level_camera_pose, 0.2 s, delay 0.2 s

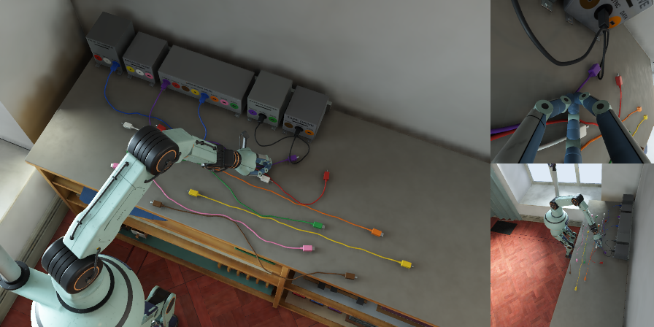R 79 1677 803, 72 66 21, 56 -37 -75, 0, tips 0 -3 147, 6 5 149, -4 6 149. Base. Camera 2512, 0 90 43, 100 0 0
R520919451572566521556463425000t500500500i500500500m500500500 B500500500

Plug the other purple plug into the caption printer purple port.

R511920453571567521556464425053t500531477i461476460m537476462
